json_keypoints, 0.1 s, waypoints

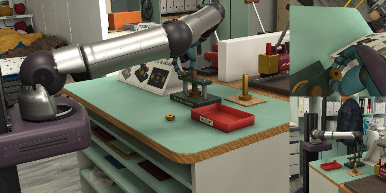R 601 234 107, 0 0 -100, -57 82 -1, 24, tips 15 27 124, 24 65 126, 7 66 125, -10 43 55, -22 42 51. Camera -53 -908 382, 38 89 -27, 91 -41 -7
{"arm": {"points": [600.5, 234.8, 227.1, 613.2, 216.3, 107.2, 588.2, 252.1, 107.0], "thumb": [15.2, 26.7, 124.3], "index": [24.4, 64.8, 125.7], "middle": [6.6, 65.8, 125.3], "ring": [-10.0, 43.2, 55.5], "little": [-22.0, 42.2, 50.9]}}

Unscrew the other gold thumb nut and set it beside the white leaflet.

{"arm": {"points": [601.1, 235.2, 229.3, 592.5, 210.2, 109.5, 608.6, 258.6, 109.1], "thumb": [15.2, 23.7, 124.3], "index": [24.4, 69.8, 125.7], "middle": [6.7, 68.4, 125.3], "ring": [-10.2, 43.4, 55.2], "little": [-21.3, 41.2, 50.9]}}
